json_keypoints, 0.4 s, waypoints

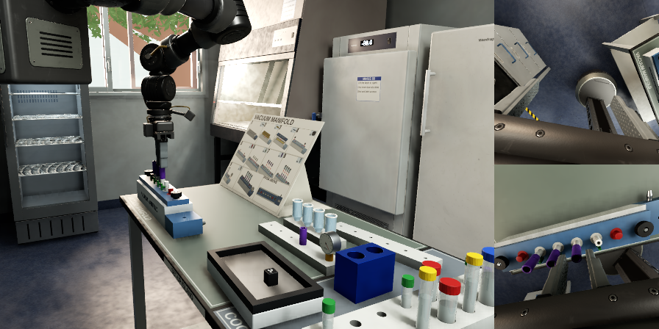R 472 -124 150, 0 0 -100, -73 -68 0, 29. L 503 384 452, 0 0 -100, 0 -100 0, 110. Base. Camera -502 -669 362, 94 28 -20, 29 -96 0
{"right": {"points": [471.7, -124.2, 269.6, 489.9, -107.7, 149.6, 454.2, -140.8, 149.5]}, "left": {"points": [503.3, 384.4, 571.9, 503.2, 319.4, 451.9, 503.2, 449.4, 451.9]}, "base": [0.0, 0.0, 0.000]}

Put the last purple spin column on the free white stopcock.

{"right": {"points": [449.9, -184.1, 295.7, 469.0, -166.7, 175.6, 430.1, -202.2, 175.8]}, "left": {"points": [503.0, 384.4, 572.0, 503.0, 319.4, 452.1, 502.9, 449.4, 452.0]}}
